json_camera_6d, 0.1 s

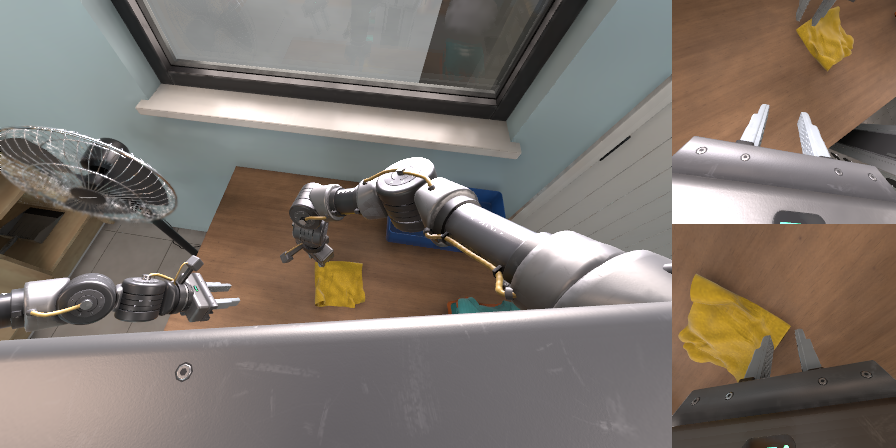R -61 110 851, 0 48 88, -73 -60 33, 32. L -277 184 706, 50 18 85, 63 59 -50, 41. Base. Camera 854, 0 -48 -88
{"right": {"position": [-0.061, 0.110, 0.851], "rotation": [-0.680, 0.646, -0.348, -0.733, -0.595, 0.328], "gripper": 0.032}, "left": {"position": [-0.277, 0.184, 0.706], "rotation": [0.589, -0.788, -0.179, 0.634, 0.588, -0.502], "gripper": 0.041}, "base": [0.000, 0.000, 0.000]}

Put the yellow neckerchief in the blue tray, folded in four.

{"right": {"position": [-0.052, 0.120, 0.845], "rotation": [-0.692, 0.635, -0.342, -0.721, -0.606, 0.334], "gripper": 0.032}, "left": {"position": [-0.279, 0.186, 0.705], "rotation": [0.584, -0.793, -0.176, 0.641, 0.583, -0.500], "gripper": 0.041}, "base": [0.011, 0.000, 0.021]}
